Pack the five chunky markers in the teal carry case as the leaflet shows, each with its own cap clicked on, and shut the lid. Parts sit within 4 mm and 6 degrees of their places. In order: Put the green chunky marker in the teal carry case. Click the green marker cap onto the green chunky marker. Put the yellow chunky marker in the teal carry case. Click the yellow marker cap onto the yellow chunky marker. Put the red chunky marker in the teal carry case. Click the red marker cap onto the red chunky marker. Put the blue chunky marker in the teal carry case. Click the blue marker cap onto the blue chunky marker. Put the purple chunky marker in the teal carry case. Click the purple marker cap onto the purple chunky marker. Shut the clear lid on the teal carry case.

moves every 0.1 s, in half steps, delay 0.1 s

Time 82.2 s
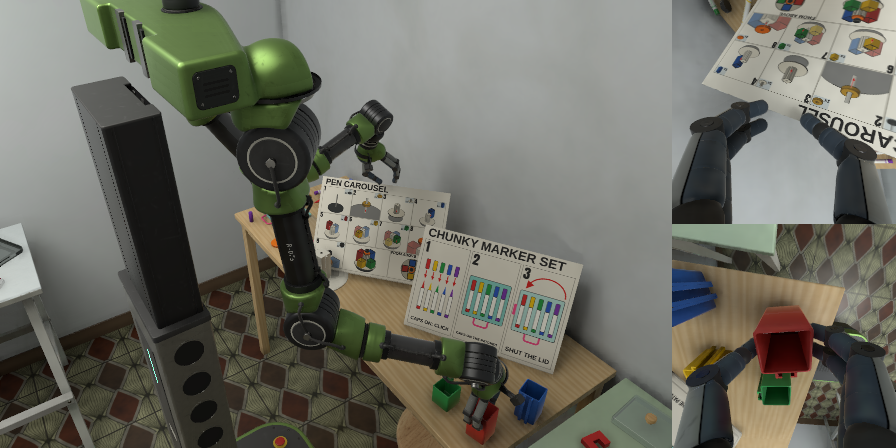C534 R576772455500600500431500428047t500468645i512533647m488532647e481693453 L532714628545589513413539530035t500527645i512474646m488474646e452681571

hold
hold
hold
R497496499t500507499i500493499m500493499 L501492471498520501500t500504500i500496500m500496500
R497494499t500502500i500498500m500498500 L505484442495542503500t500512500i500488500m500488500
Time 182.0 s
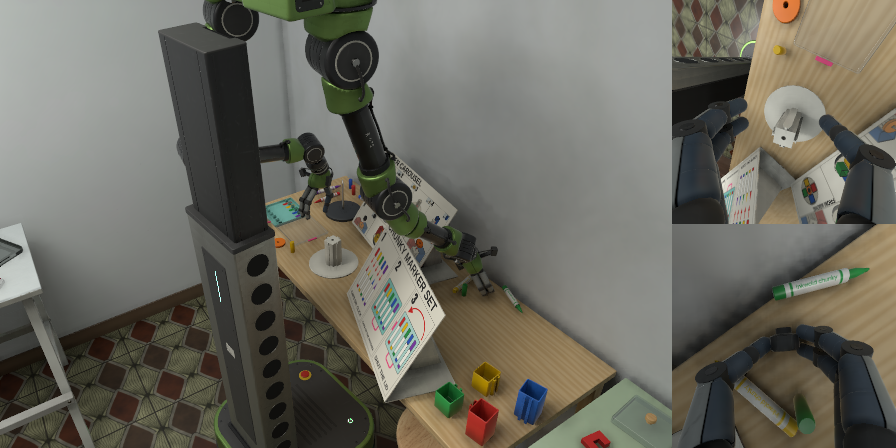C534 R607786582548587496502494400026t500478645i512521646m488521646e524676541 L475750638482596480564527572079t500549645i512452647m488453647e397673601

hold
R503480500t500509497
R509460498503500503500
R514440479508510515500i500492498
R513432455516522526500m500491497
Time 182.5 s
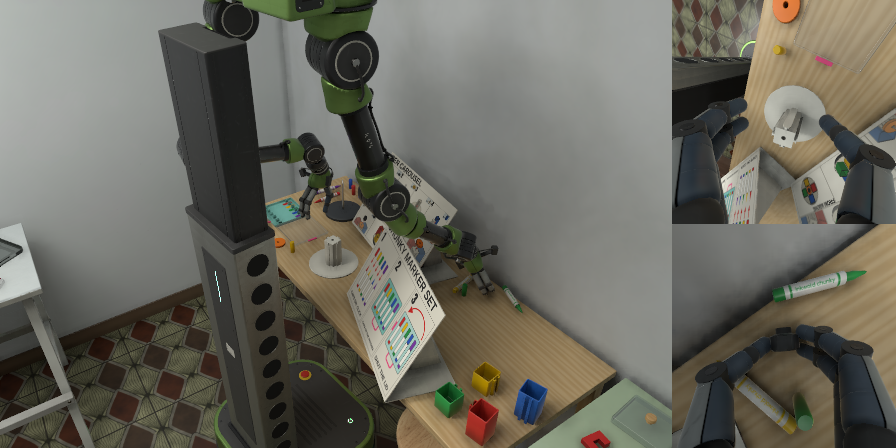C534 R608784582548588496502494400025t500478645i512521646m488521646e522677540 L475750638482596480564527572079t500549645i512452647m488453647e397673601

R508440428524534541500
R501452409529542549500
R492464399531546555500
R485468395531548558500
R475468393533548560500
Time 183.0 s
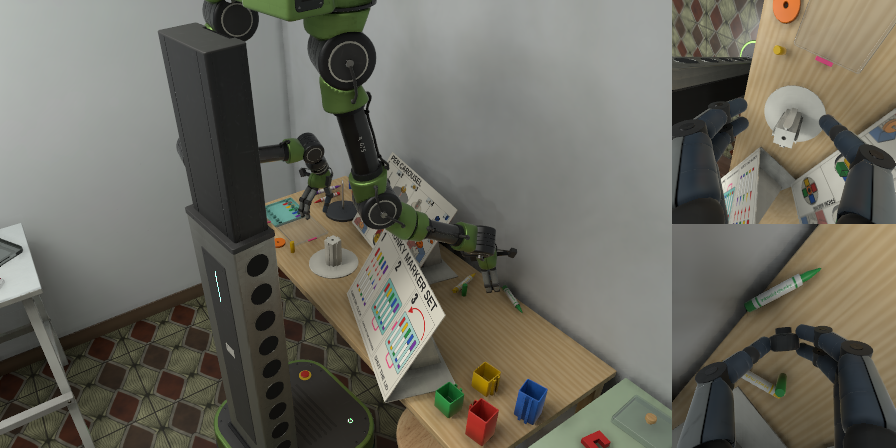C534 R609775571528596501485506401025t500478645i512521646m488520646e518678534 L475750638483596480564527572079t500549645i512452647m488453647e397673601

R468470391533546560500
R460470391533546560500
R454472390533546560500
R447474389531546561500
R443474393531544561500
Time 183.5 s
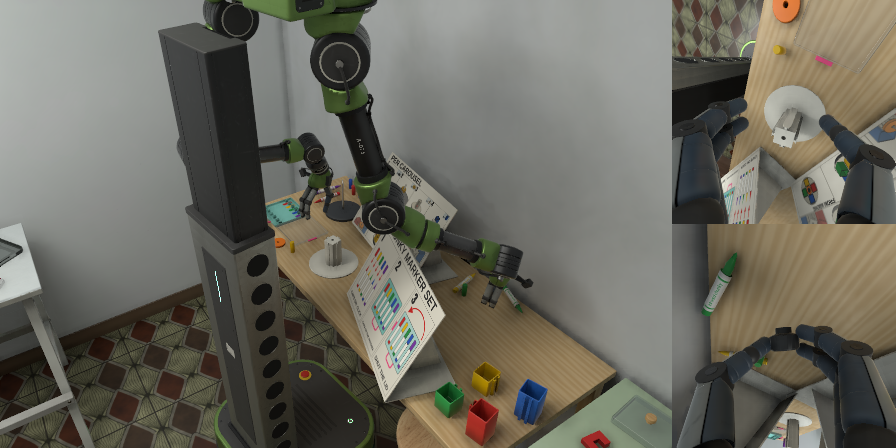C534 R602769549489597523447514416025t500478645i512521646m488520646e522678528 L475750638482596480564527572079t500549645i512452647m488453647e397673601

R441478400529540555500
R445480410526534549500
R451486426521528541500
R460490442517520533500
R472494463510512523500
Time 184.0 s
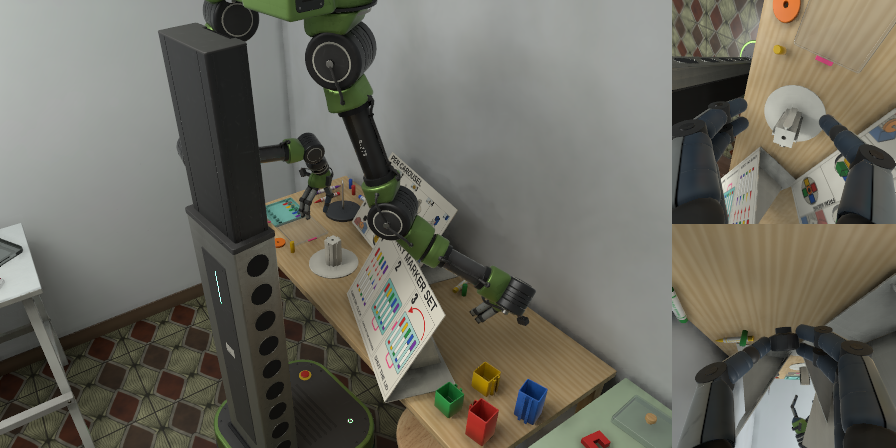C534 R591764530466581547424505436025t500478645i512521646m488520646e527675519 L475750638482596480564527572079t500549645i512452647m488453647e397673601

hold
hold
hold
hold
B500500501
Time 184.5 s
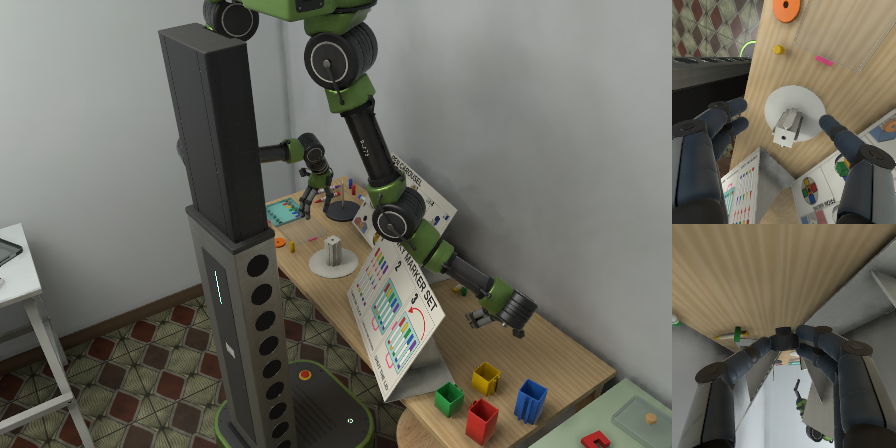C534 R587764526461575553420500440025t500478645i512521646m488520646e530674516 L475750638482596480564527572079t500549645i512452647m488453647e397673601

B500499510
B499497526
B498495544
B498493558
B498493565
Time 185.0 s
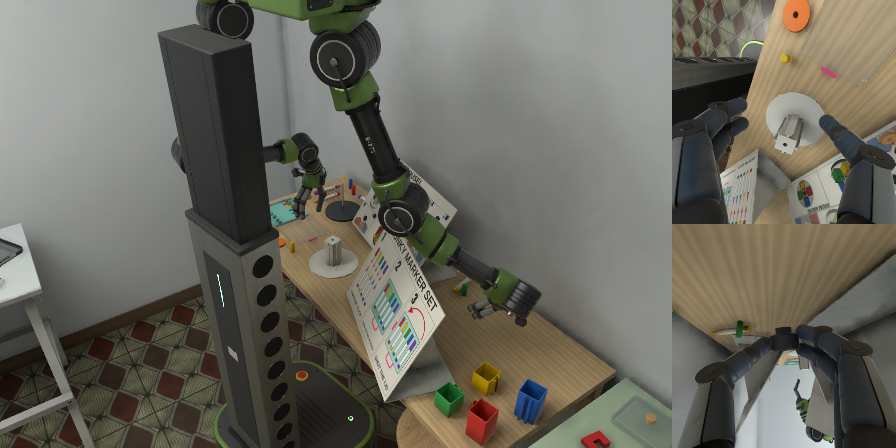C534 R590764537456575549426500433025t500478645i512521646m488520646e533674521 L469750639484596478557527578079t500549645i512452647m488453647e395673596

B498493565
B499494558
B499494546
B499497528
hold
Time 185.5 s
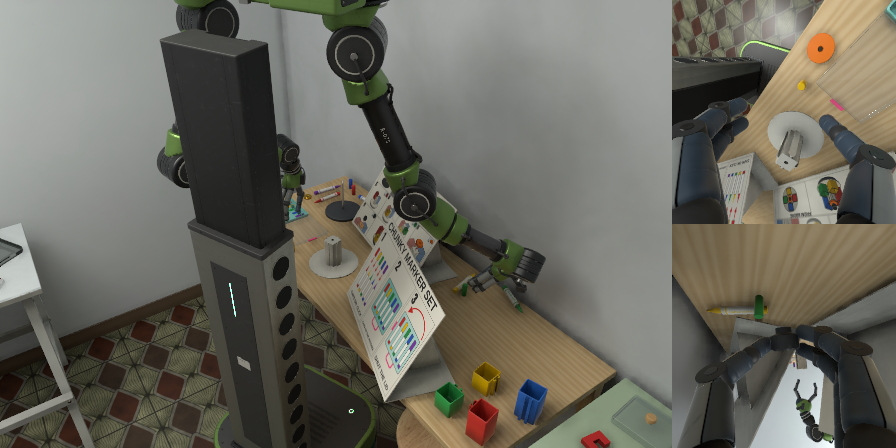C534 R594764563447575539441500419025t500478645i512521646m488520646e541674536 L454750638489596476540527587079t500549645i512452647m488453647e390673581

hold
hold
hold
hold
hold
R497506499e500508500 L497508499e500508500
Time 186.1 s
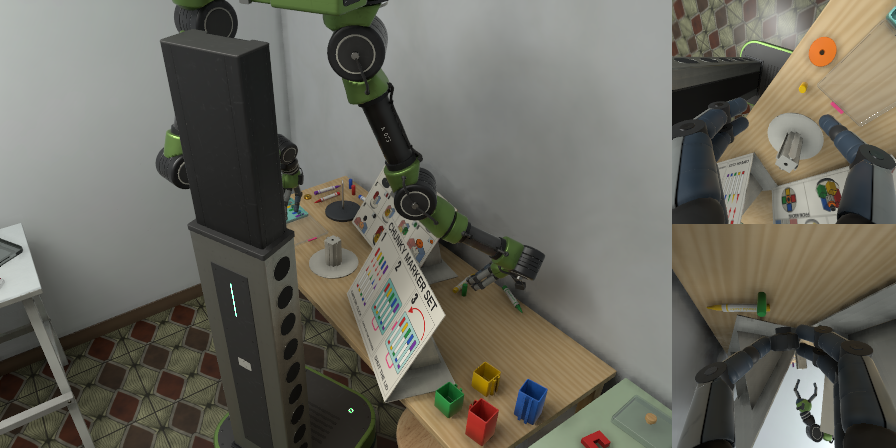C534 R594764564447575538441500419025t500478645i512521646m488520646e542674538 L453750638489596476540527588079t500549645i512452647m488453647e390673579

R497522499e500524500 L497522499e500524500
R497538499e500540500 L497540499e500540500
R500548500e500552500 L498550501e500552500
R500546500e500550500 L498546501e500550500
R500532500e498536501 L498532501e500534500
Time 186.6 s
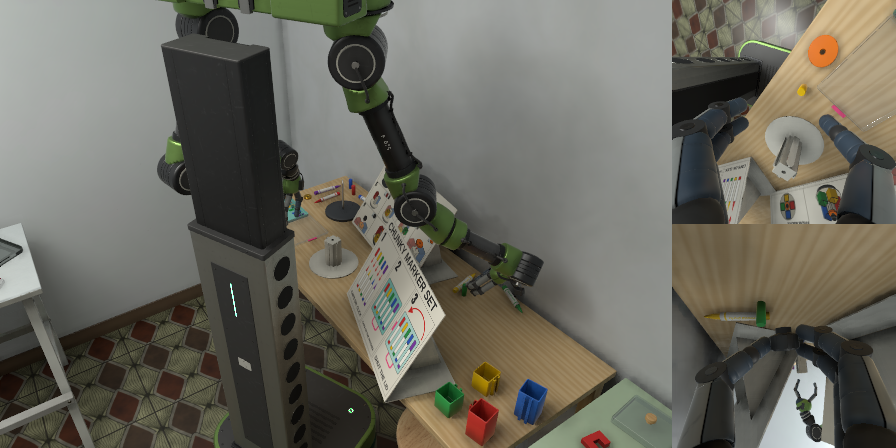C534 R594770564447575538441500419025t500478645i512521646m488520646e542679538 L453756638489596476540527588079t500549645i512452647m488453647e390678579

hold
hold
hold
hold
R497498499
hold
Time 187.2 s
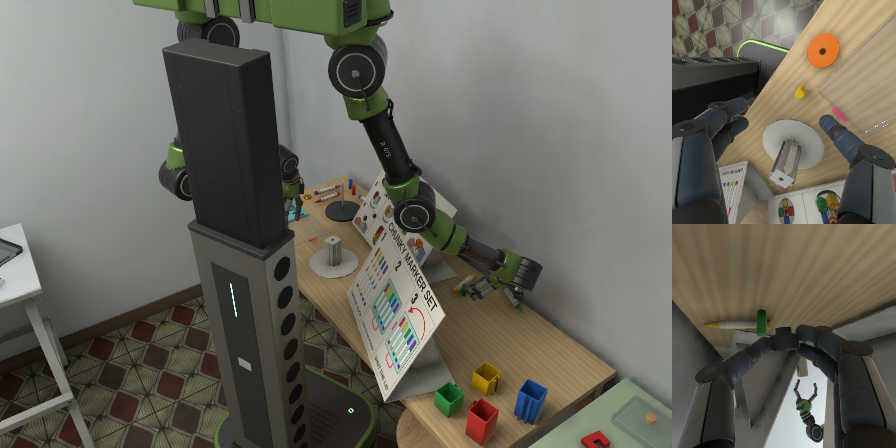C534 R594773564447575538441500419025t500478645i512521646m488520646e542683538 L453759638489596476540527588079t500549645i512452647m488453647e390682579

R496500500
R474516492500498500500
R445540482
R429558476500496500500
R428566479
R447558485
R470546492500498500500
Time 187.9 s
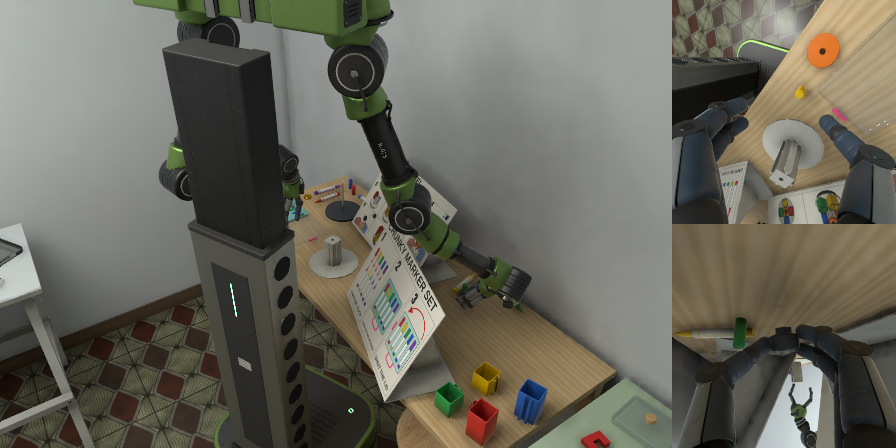C534 R585780561446575538443500418025t500478645i512521646m488520646e539684537 L453759638489596476540527588079t500549645i512452647m488453647e390682579

R488528497
hold
hold
R497500499
L497500499
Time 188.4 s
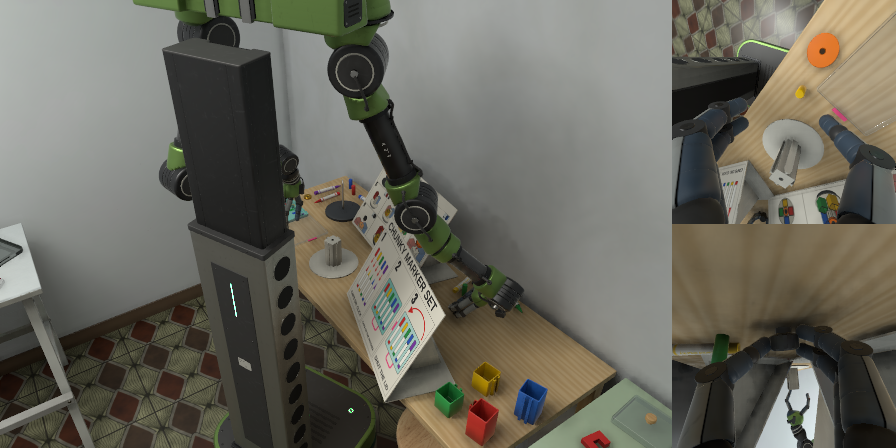C534 R582786560446575537443500418025t500478645i512521646m488520646e542683536 L453759638489596476540527588079t500549645i512452647m488453647e390682579

hold
Rt500507499i500493498m500493498
R498500501t500503499i500497499m500497499
R498502501t500499500i500501500m500501500
Rt500498500i500502500m500502500
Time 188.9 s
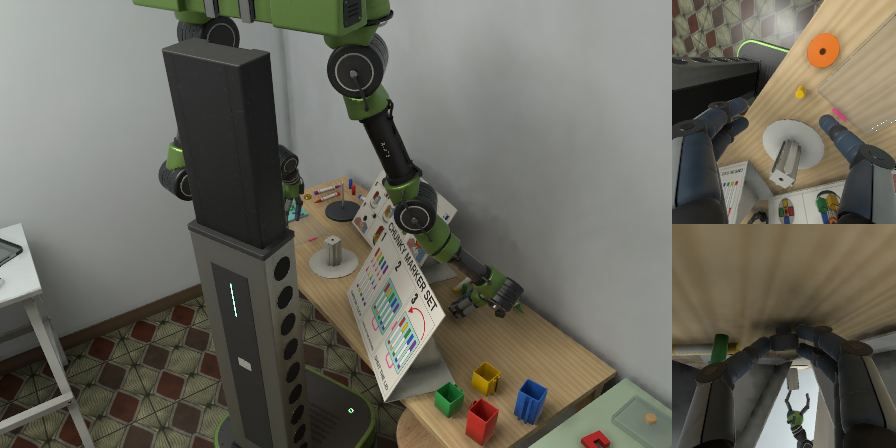C534 R582786560446575537443500418026t500478645i512521646m488520646e542683536 L453759638489596476540527588079t500549645i512452647m488453647e390682579

R497500499t500497500i500503500m500503500
R502484499t500497500i500505501m500504500
R507460497t500491500i500511501m500509500
R524432500488504499500t500493500m500508500
R540408501471508496500i500506500m500506500
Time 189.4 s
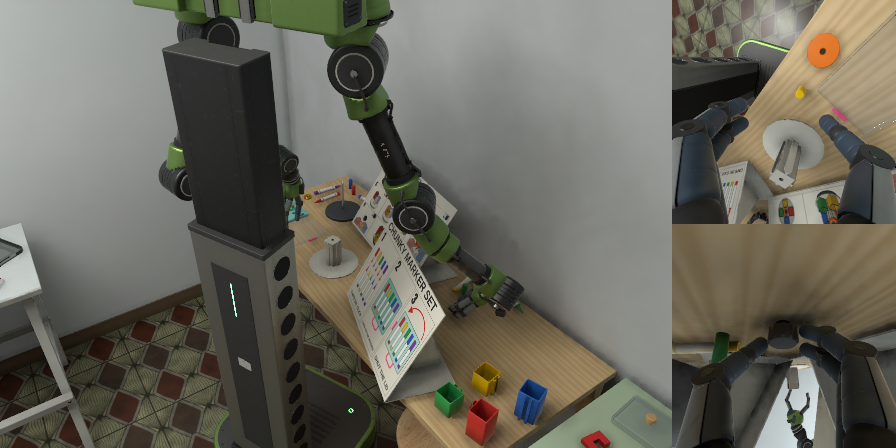C534 R582785560446575537443500418037t500472645i512526647m488526646e540684536 L453759638489596476540527588079t500549645i512452647m488453647e390682579

R561406507453516489500i500502500
R580416511435526480500
R595442515430538464500
R605470517434546449500
R602496516450546440500
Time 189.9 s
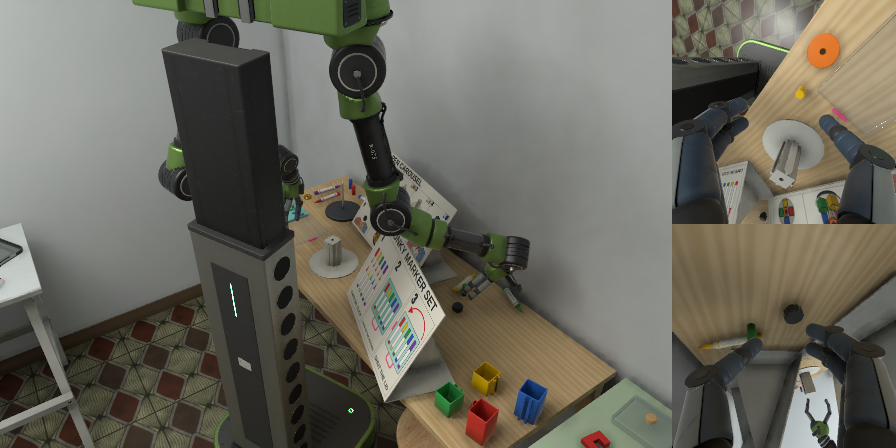C534 R594770561456588517433481428047t500467645i512532647m488532646e526688541 L453759638489596476540527588079t500549645i512452647m488453647e390682579

R592516512465540435500
R570530509480530443500
R549540506490520456500
R528540502495512471500
hold
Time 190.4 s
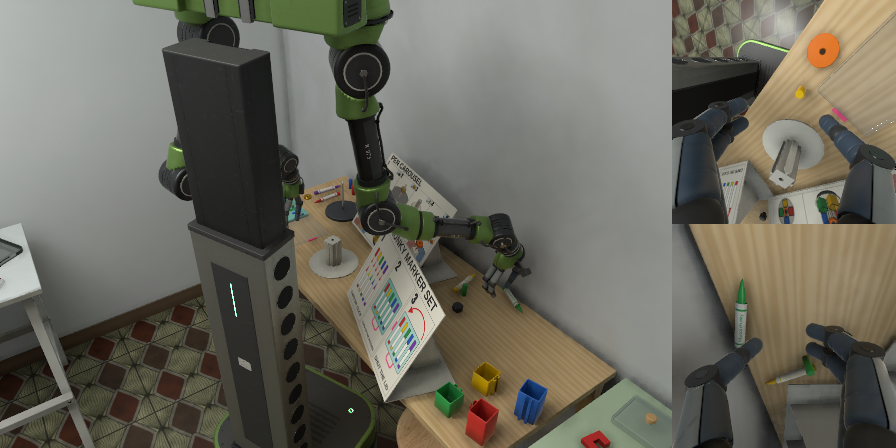C534 R612772563493600501413494452047t500467645i512532647m488532646e519689543 L453759638489596476540527588079t500549645i512452647m488453647e390682579

hold
hold
hold
hold
R497502499t500494500i500505500m500505500
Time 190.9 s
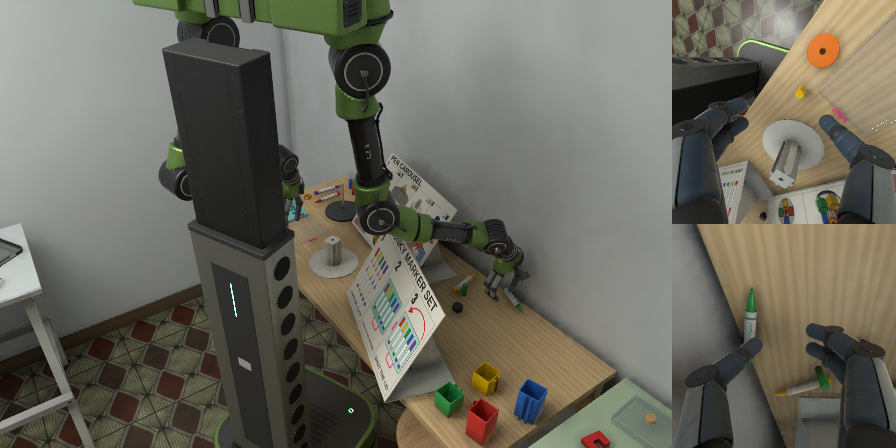C534 R614776563500600500411500454047t500467645i512532647m488532646e519689544 L453759638489596476540527588079t500549645i512452647m488453647e390682579

R497506499t500486500i500513500m500514500
R497510499t500479500i500521500m500521500
R497510499t500475500i500526500m500526500
R497512499t500474500i500527500m500525500
R497512499t500478500i500522499m500522499
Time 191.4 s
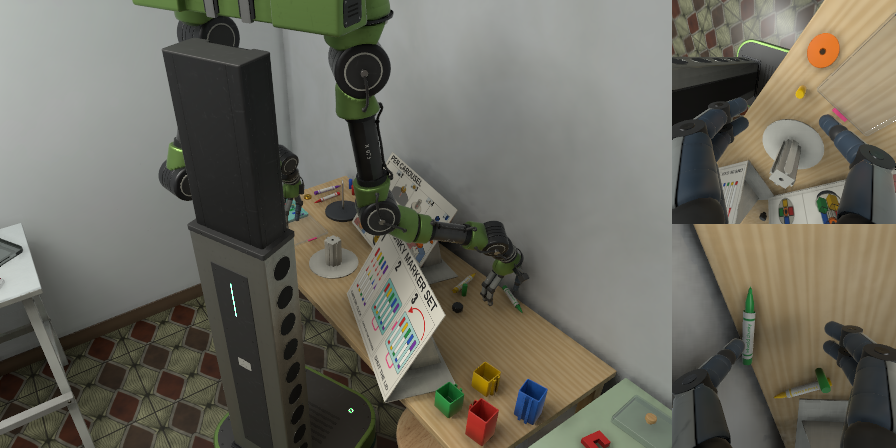C534 R614778563500600500411500454097t500442646i512557647m488556647e519689544 L453759638489596476540527588079t500549645i512452647m488453647e390682579

R497512499
R497510499
R497510499
R497510499
R497510499
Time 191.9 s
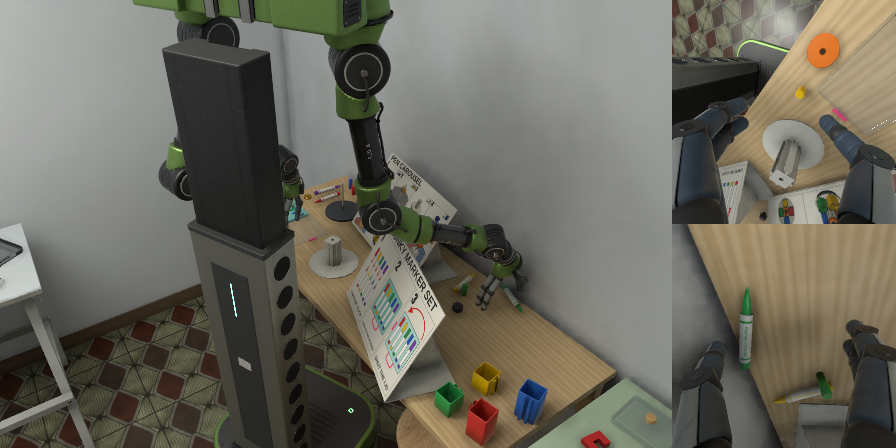C534 R614780563500600500411500454126t500425646i512574646m488574646e520689544 L453759638489596476540527588079t500549645i512452647m488453647e390682579

R497514499
R497522499
R497530499
R500530500
R500528500
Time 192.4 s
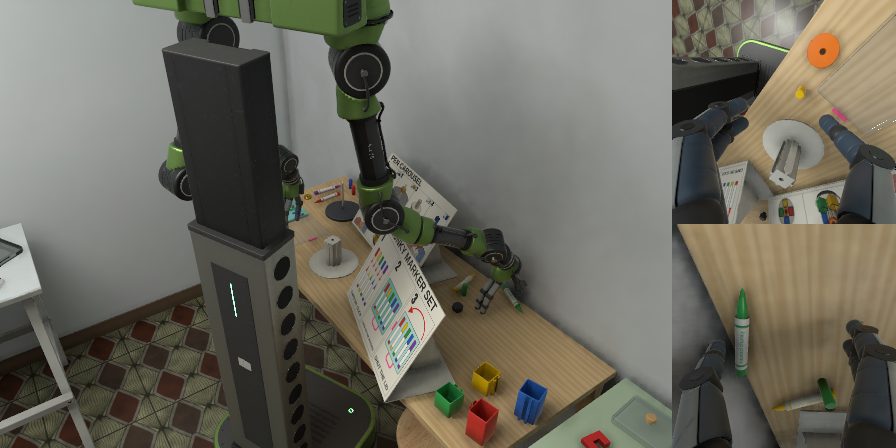C534 R614784563500600500411500454126t500425646i512574646m488574646e522688544 L453759638489596476540527588079t500549645i512452647m488453647e390682579

hold
R497510499
hold
hold
hold
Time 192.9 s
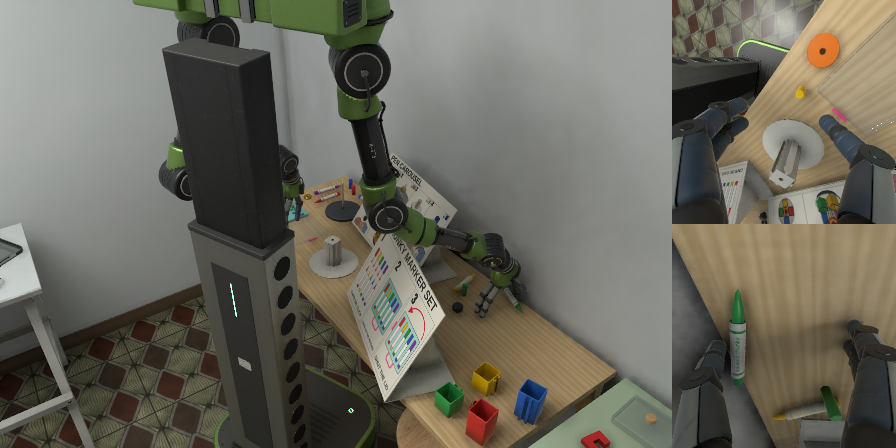C534 R614787563500600500411500454126t500425646i512574646m488574646e524688544 L453759638489596476540527588079t500549645i512452647m488453647e390682579

Rt500505500i500495501m500494501
Rt500512500i500487501m500487501
Rt500511500i500488500m500487500
Rt500511499i500490499m500489499
Rt500511499i500490499m500490499
Rt500511500i500489500m500488500
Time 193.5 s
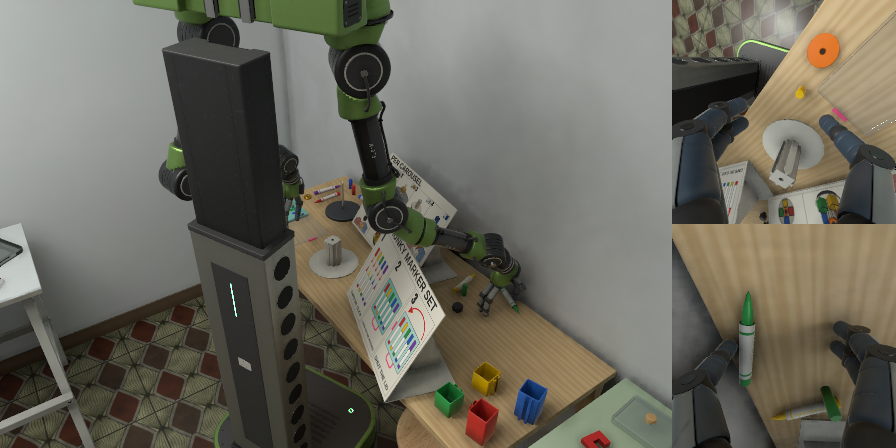C534 R614787563500600500411500454102t500439646i512559647m488558646e524688544 L453759638489596476540527588079t500549645i512452647m488453647e390682579

Rt500512500i500488500m500487500
Rt500512500i500488500m500487500
Rt500512500i500488500m500488500
Rt500512500i500488500m500488500
Rt500512500i500488500m500488500
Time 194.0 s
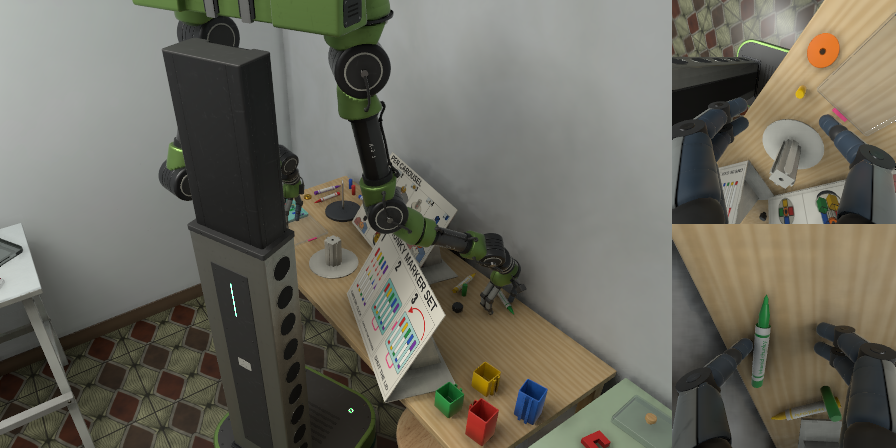C534 R614787563500600500411500454066t500458646i512541647m488539646e524688544 L453759638489596476540527588079t500549645i512452647m488453647e390682579

Rt500512500i500488500m500488500
Rt500512500i500488500m500490500
Rt500503500i500497500m500498500
Rt500503500i500498500m500498500
Rt500502500i500498500m500499500
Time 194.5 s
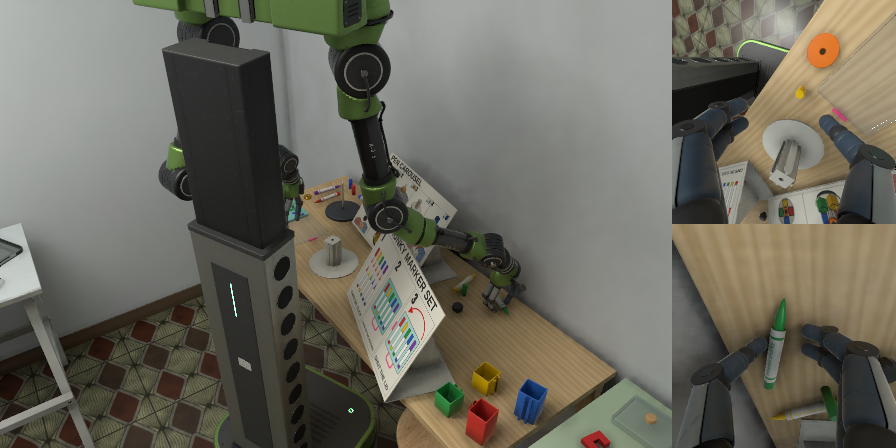C534 R614787563500600500411500454038t500472646i512527647m488527646e524688544 L453759638489596476540527588079t500549645i512452647m488453647e390682579

Rt500506498i500495499m500496499
Rt500502500i500499500m500499500
Rt500504499i500497499m500497499
Rt500500501i500499500m500500501
Rt500503500i500497500m500497500
Rt500498501i500500501m500500501
hold
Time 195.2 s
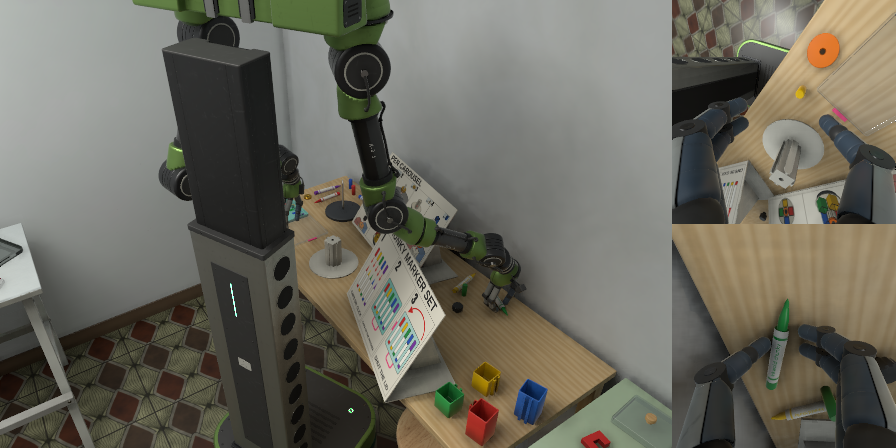C534 R614787563500600500411500454029t500477645i512523646m488524646e524688544 L453759638489596476540527588079t500549645i512452647m488453647e390682579

hold
Rt500499500
hold
hold
R501498511502512499500
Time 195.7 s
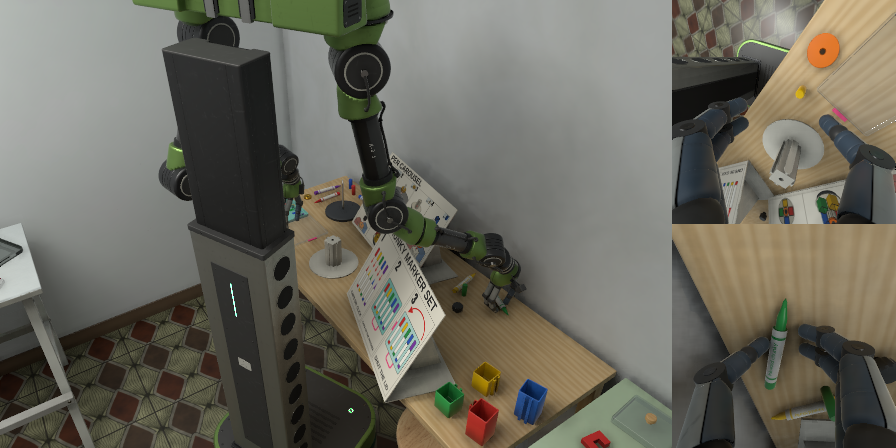C534 R614787563500600500411500454031t500475646i512524647m488524647e524688544 L453759638489596476540527588079t500549645i512452647m488453647e390682579

R501498522501522497500
R502500523501522497500
R501502515
R501502506500506500500
hold
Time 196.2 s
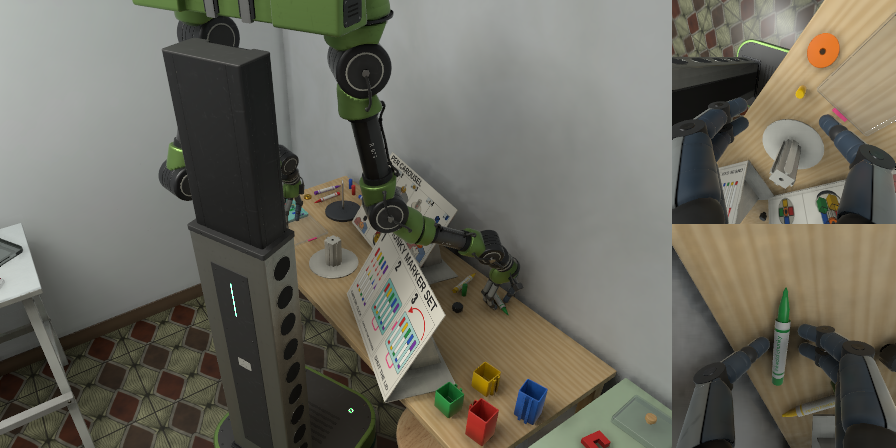C534 R614787566501600500407501463031t500475646i512524647m488524647e524688545 L453759638489596476540527588079t500549645i512452647m488453647e390682579

hold
hold
hold
Rt500505500i500494500m500494500
hold
Rt500505500i500494500m500494500
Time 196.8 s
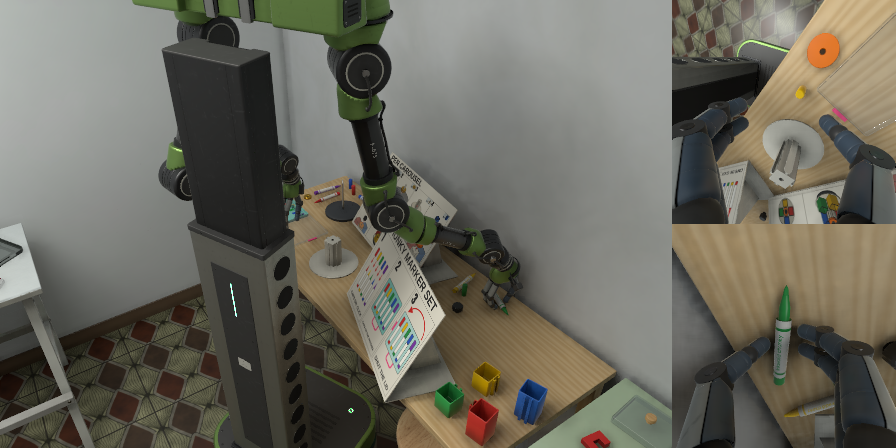C534 R614788566500600500407500464027t500477646i512522647m488521647e525688545 L453759638489596476540527588079t500549645i512452647m488453647e390682579

Rt500505500i500494500m500494500
Rt500505500i500494500m500494500
Rt500505500i500494500m500494500
Rt500505500i500494500m500494500
Rt500500499i500499500m500494500
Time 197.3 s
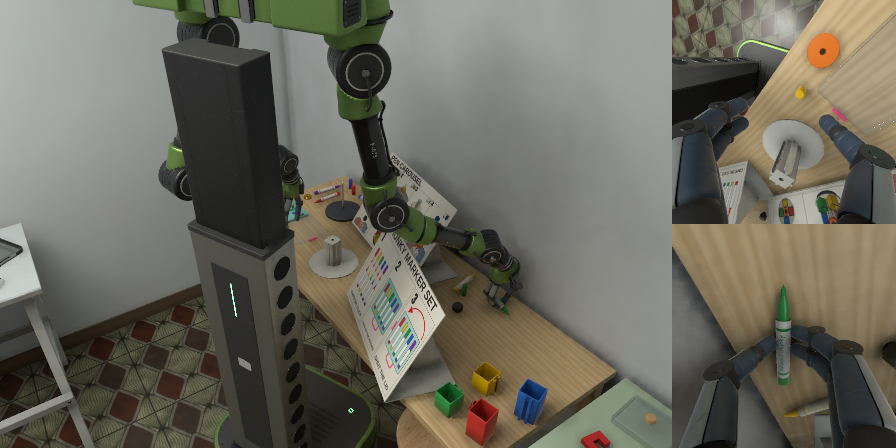C534 R614788566500600500407500464013t500484646i512515647m488513647e525688545 L453759638489596476540527588079t500549645i512452647m488453647e390682579

Rt500504498i500496498m500497498
Rt500509496i500492497m500494497
Rt500515494i500489495m500492495
Rm500491496
R497500499
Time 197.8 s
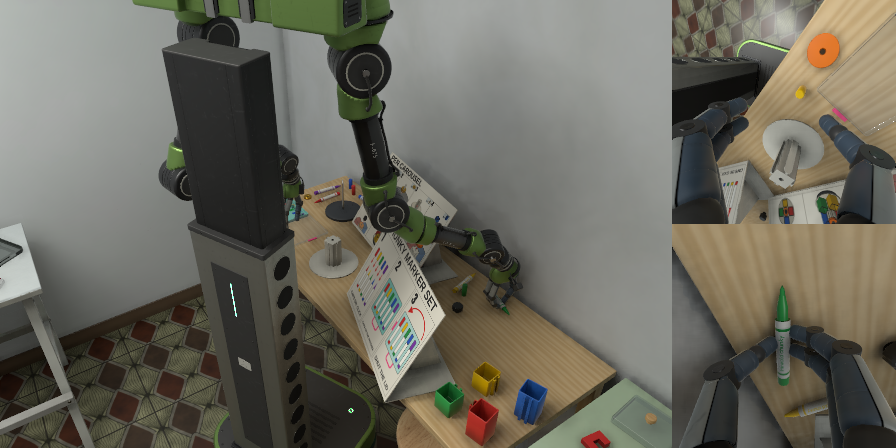C534 R614788566500600500407500464010t500485645i512513647m488512646e525688545 L453759638489596476540527588079t500549645i512452647m488453647e390682579

Ri500490496m500490496
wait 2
R495468498
R490434498501498497500
R482388500505494496500
R470354501507488492500
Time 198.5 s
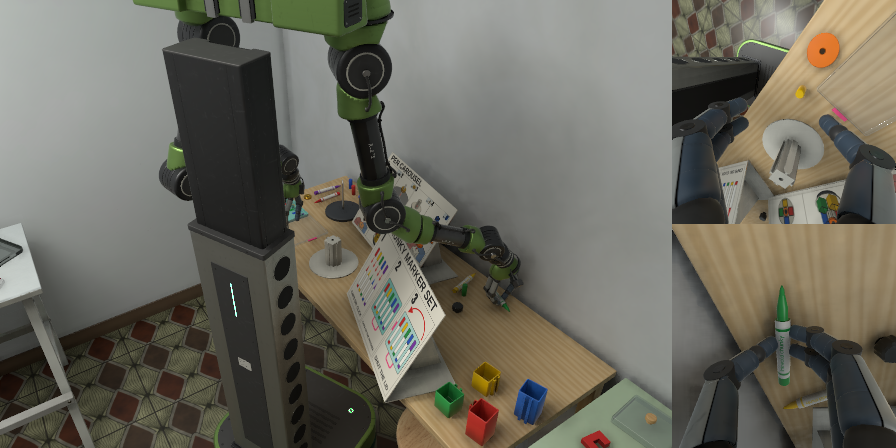C534 R614783566501600500407501463010t500485645i512513647m488512646e522688545 L453759638489596476540527588079t500549645i512452647m488453647e390682579

R461332503507484490500
R456320505507482490500
R455318508506480489500
R455316512506478489500
R453318518503474488500
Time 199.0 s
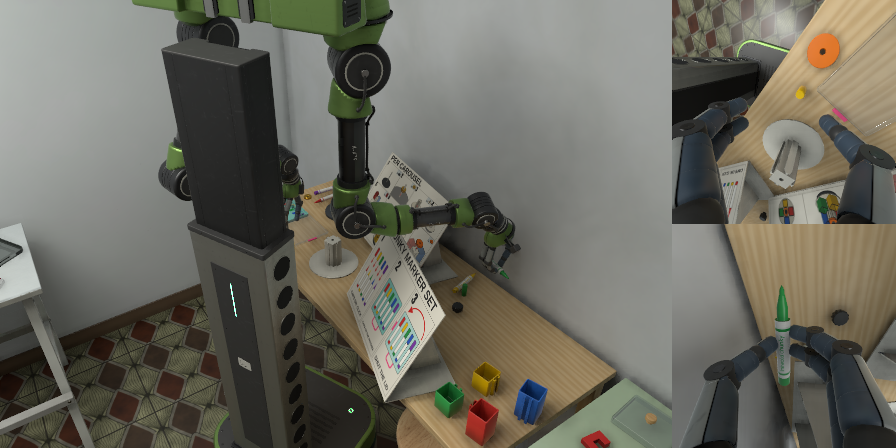C534 R607750567508600505412509454010t500485645i512513647m488512646e504689541 L453759638489596476540527588079t500549645i512452647m488453647e390682579

R450322526501470488500
R440330541499464489500
R431342559498458490500
R416366586496450491500
R405394609495442494500
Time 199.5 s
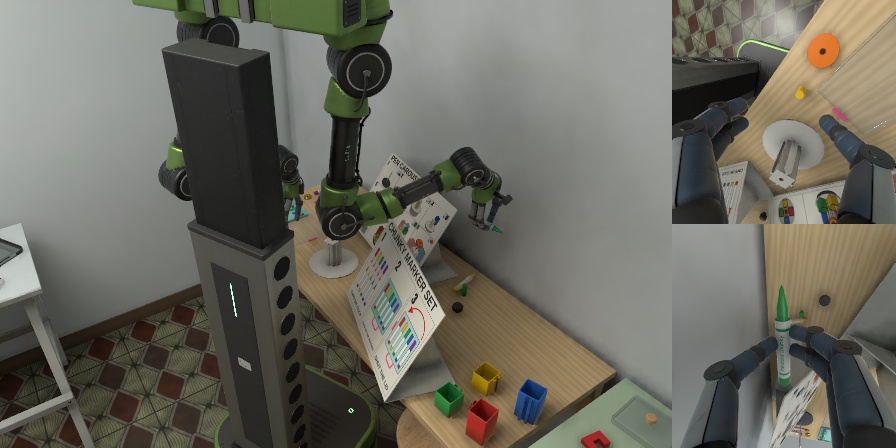C534 R596717575515599508425516436010t500485645i512513647m488512646e495689539 L453759638489596476540527588079t500549645i512452647m488453647e390682579

R393430625496436497500
R384458634496432500500
R376484636496432502500
R371502634495432504500
R365520627495434504500
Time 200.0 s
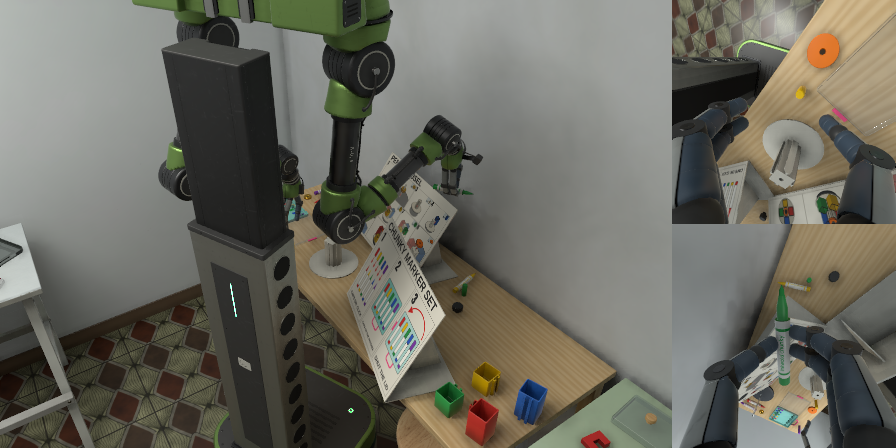C534 R576706599514599509459514410010t500485645i512513647m488512646e495688534 L453759638489596476540527588079t500549645i512452647m488453647e390682579

R362534620494434507500
R358550611494436507500
R356562603494438507500
R357578596494444507500
R361590590494448507500
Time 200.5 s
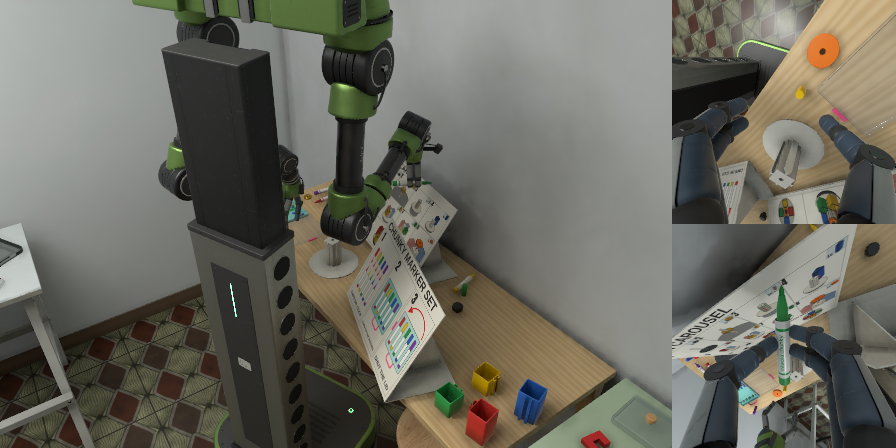C534 R549714621506599509499509400010t500485645i512513647m488512646e500689531 L453759638489596476540527588079t500549645i512452647m488453647e390682579

R367604584494452507500
R375614581494456505500
R381626576494462505500
R386632573495468504500
R389638570495472504500
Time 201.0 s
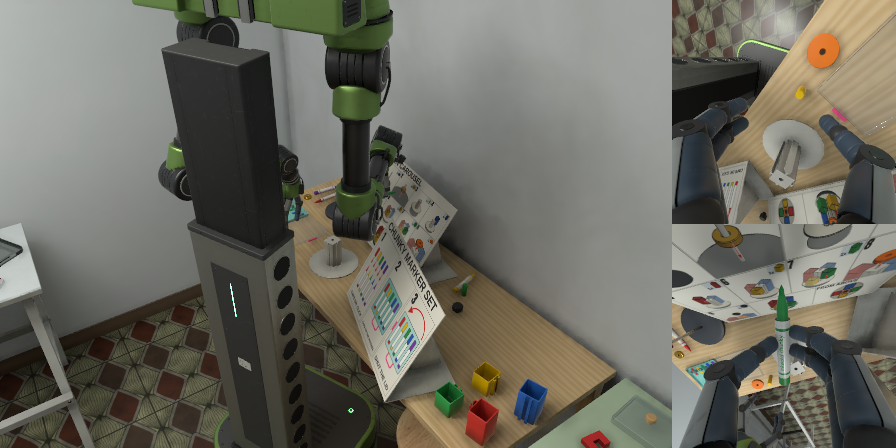C534 R525734637501600504528504404010t500486645i512513647m488512646e506689534 L453759638489596476540527588079t500549645i512452647m488453647e390682579

R393642568495476504500
R396642566496480502500
R399642563496482502500
R407632557498486501500
R420622546498488501500
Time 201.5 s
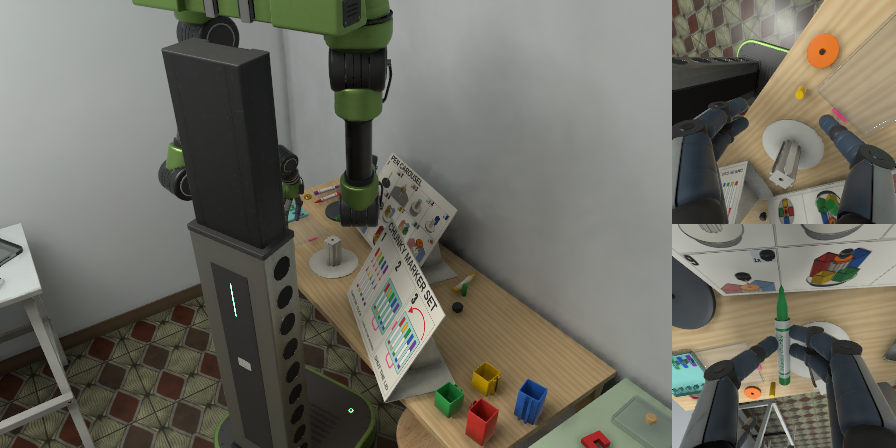C534 R505761650500600501542501409010t500486645i512513646m488512646e508689548 L453759639489596476540527588079t500549645i512452647m488453647e390682579

R440604533500492500500
R458586520t500511496
R477558508502498499500
hold
hold
